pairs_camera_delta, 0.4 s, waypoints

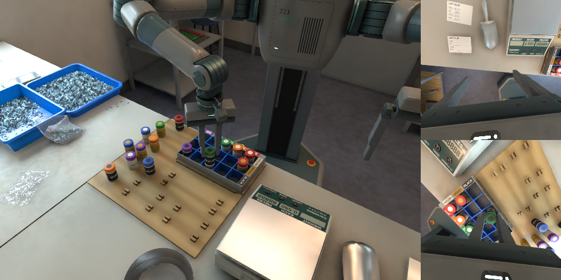R -2 33 852, 0 74 67, -99 11 -13, 31. L 421 47 625, 0 74 67, -93 -24 27, 128. Base. Camera 689, 0 -75 -67

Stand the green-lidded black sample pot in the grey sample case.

R: position x=+0 y=+23 z=+20 rotation rx=-0.2 ry=-0.3 rz=-0.6 grip=-10 | L: position x=+0 y=+1 z=+0 | base forward=+0 left=+0 turn_left=+0.0
